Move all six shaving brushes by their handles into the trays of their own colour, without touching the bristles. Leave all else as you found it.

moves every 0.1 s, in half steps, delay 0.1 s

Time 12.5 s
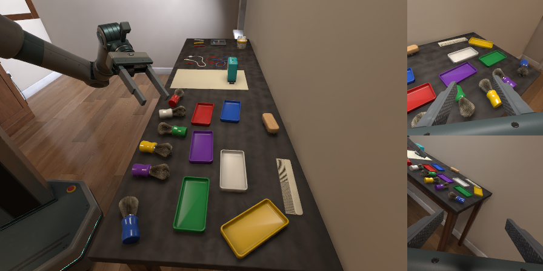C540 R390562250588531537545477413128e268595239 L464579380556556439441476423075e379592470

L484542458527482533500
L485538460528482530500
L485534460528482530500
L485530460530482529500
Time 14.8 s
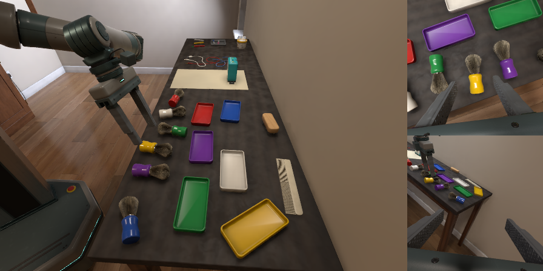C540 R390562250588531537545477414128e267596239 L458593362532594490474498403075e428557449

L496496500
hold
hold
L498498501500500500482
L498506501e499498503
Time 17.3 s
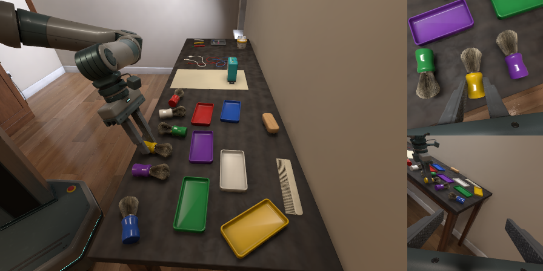C540 R390562250588531537545477414128e267595239 L458606362533594489473498404032e426557452

L502448499500498500500
L506420494499494498500
L521410477497488499500
L545416455494480499500
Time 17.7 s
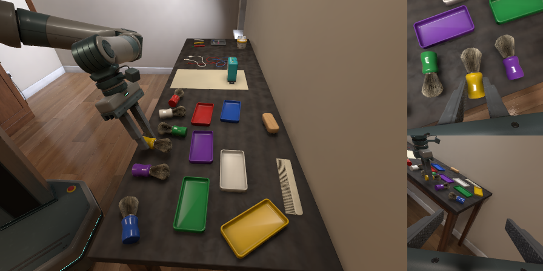C540 R390562250588531537545477414128e267595239 L459598361533594489475498403032e428555449

R497498499 L567438433493472500500e544530388
L585460417493468500500e548510383
L591476408493466497500e548484388
L596486405492466495500e543476391
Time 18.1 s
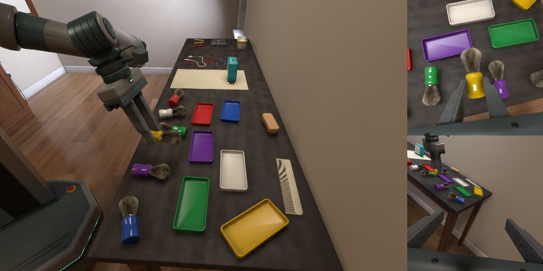C540 R391562250588531537545477413128e267595239 L470589351533594491490494401032e436558431

L598492404491464496500e538472394
L599496405491464496500e529486388
L601496404490464495500e523494378
L600496403490466495500
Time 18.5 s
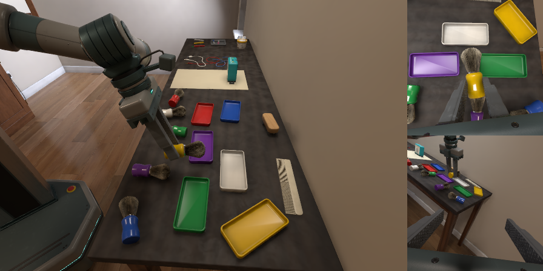C540 R390562250588531537545477413128e267595239 L487588335535593495511490401032e441554413

L598498404490466495500
L595500406490466495500
L591504411490466495500
L586510416491468494500
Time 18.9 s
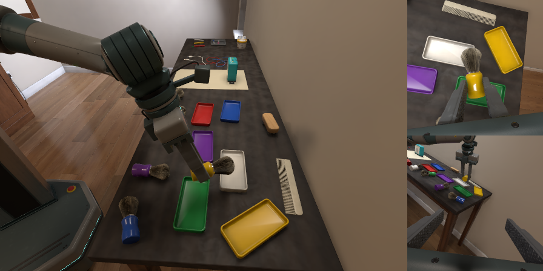C540 R390562250588531537545477413128e267596239 L503588319537593497530485406032e443553391

L579516423491472494500
L572522430492474495500
L560524441494478494500
L547524454494482494500
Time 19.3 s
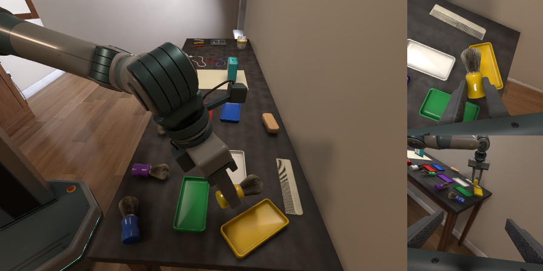C540 R390562250588531537545477413128e267596239 L515590307538592499543481412032e442549376

L530520472497488495500
L515512486
hold
L500502500
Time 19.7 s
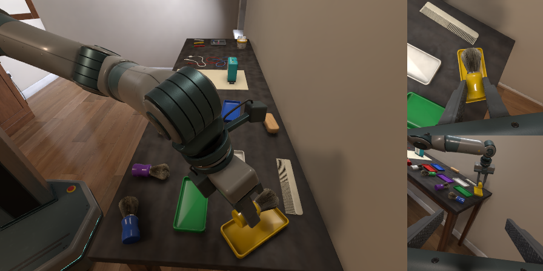C540 R390562250588531537545477413128e267596239 L522593301540592500550478416032e439546364

hold
hold
L499510498
L501524497
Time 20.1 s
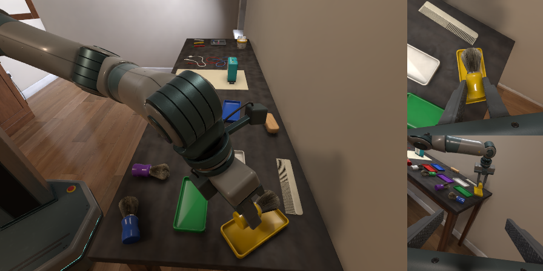C540 R390562250588531537545477413128e267596239 L522594301540591500550478416032e439546364

L503544493499498498500
L505556492
L502552492
L501538494
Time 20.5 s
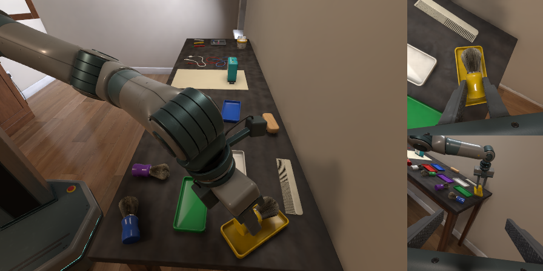C540 R390562250588531537545477413128e267596239 L523602300541591500550478417032e438549362

hold
L498506501500500500500
hold
hold
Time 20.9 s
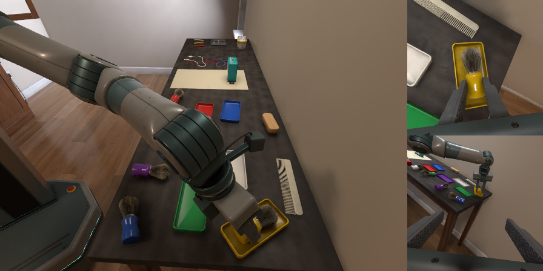C540 R390562250588531537545477414128e267596239 L524605299541591500550477417032e437550361

hold
L497498499500500500510
L496498500500500500506
L497494502
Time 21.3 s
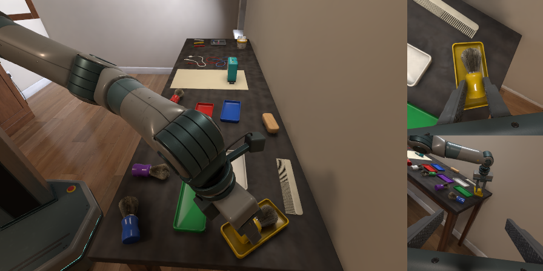C540 R390562250588531537545477414128e267596239 L524605299541591500550477417042e437550361

L496482505
L494464509
L484438517500502500500
L474418526500506500525
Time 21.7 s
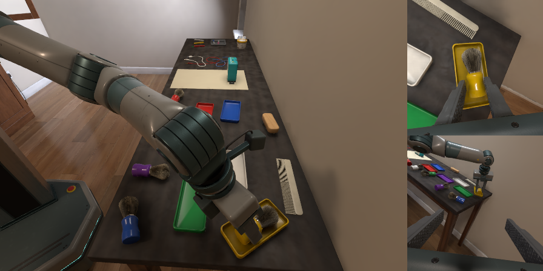C540 R390562250588531537545477413128e267596239 L523603300541591500550478417038e438549363

L457422536501512502500
L442436543502516503500
L427456550502522503500
L416470554502524503500
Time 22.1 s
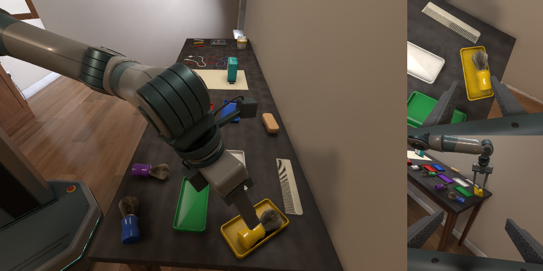C540 R390562250588531537545477414128e267596239 L517591305541591498545478413063e442550376

L406480561503528505500
L396488564503530505500
L390494569503532505500
L383498573503534505500
